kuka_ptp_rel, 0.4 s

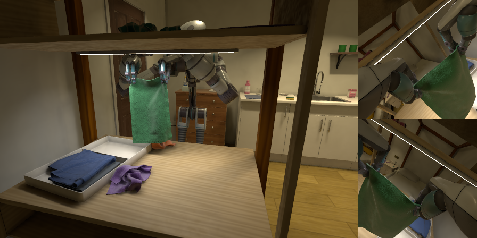R joints 65 37 -30 110 39 -92 35, 752 -201 1280, 22 6 -97, 97 6 23, 0, tips 21 48 154, 30 65 156, 5 62 155. L joints 71 18 -38 103 31 -92 26, 770 -1 1287, 27 -1 -96, -90 34 -26, 0, tips 21 -44 154, 31 -62 155, 6 -61 153. Torso joints 559. Base. Camera 1846 365 1383, -93 -25 -27, -25 97 0

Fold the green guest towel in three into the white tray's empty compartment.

R: PTP_REL {A1 -0.67, A2 4.53, A3 1.98, A4 -0.29, A5 1.23, A6 1.03, A7 -4.20}
L: PTP_REL {A1 1.64, A2 -5.12, A3 -2.22, A4 -3.91, A5 -1.39, A6 -0.80, A7 1.69}
